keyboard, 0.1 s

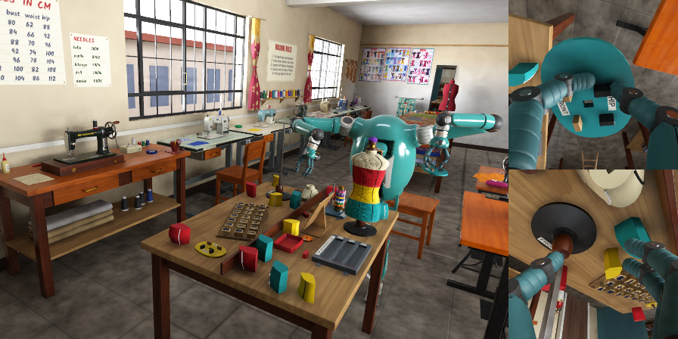R 301 547 1928, -34 92 -18, 47 0 -88, 63, tips 0 -40 145, 12 40 146, -12 39 147. L 964 420 1739, -5 99 -12, 94 1 -35, 32, tips 0 26 145, 12 -7 140, -12 -39 147. Base. Camera 1492, 1 27 96, 100 -5 0

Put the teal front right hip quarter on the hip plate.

R> d23 r8 s11 e2 L> x15
